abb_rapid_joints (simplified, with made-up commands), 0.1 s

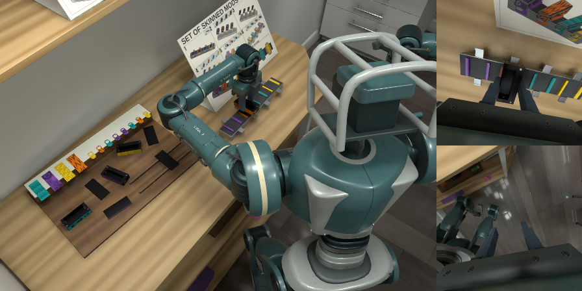R joints 148 67 -123 132 -62 93 30, 302 -262 1004, 0 0 -100, 49 -87 0, 50. L joints 86 32 -84 94 -91 94 101, 478 125 874, -4 -1 -100, 64 -76 -2, 37. Torso joints 305. Base. Camera -421 374 1876, 59 -9 -80, -20 -98 -3
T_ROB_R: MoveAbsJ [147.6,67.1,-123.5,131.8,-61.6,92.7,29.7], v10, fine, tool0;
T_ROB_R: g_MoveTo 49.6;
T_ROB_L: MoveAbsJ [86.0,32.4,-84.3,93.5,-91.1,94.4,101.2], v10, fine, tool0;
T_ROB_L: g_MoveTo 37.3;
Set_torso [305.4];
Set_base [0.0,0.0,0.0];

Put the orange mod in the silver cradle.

T_ROB_L: MoveAbsJ [84.3,32.7,-84.0,92.0,-90.8,92.6,99.2], v80, fine, tool0;
T_ROB_L: g_MoveTo 0.1;
